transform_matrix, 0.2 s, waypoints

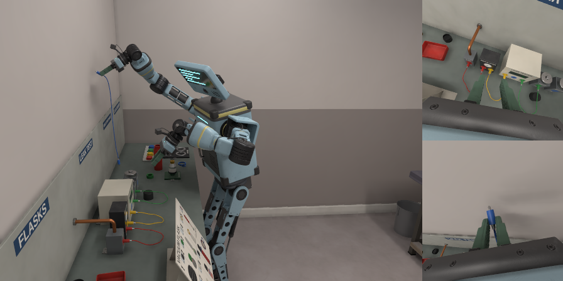R 635 -188 1526, 84 -5 -53, -6 -100 1, 13. L 472 300 1174, 63 -10 -77, -17 -98 -1, 31. Base. Camera 779 1719 1776, -37 -87 -32, -93 38 2
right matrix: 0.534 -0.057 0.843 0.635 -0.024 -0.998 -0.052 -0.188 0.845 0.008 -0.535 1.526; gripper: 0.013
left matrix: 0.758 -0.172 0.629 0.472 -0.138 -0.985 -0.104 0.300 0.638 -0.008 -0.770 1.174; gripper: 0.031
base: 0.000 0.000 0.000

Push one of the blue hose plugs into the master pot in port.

right matrix: 0.536 -0.032 0.844 0.629 -0.010 -0.999 -0.032 -0.192 0.844 0.008 -0.536 1.548; gripper: 0.000
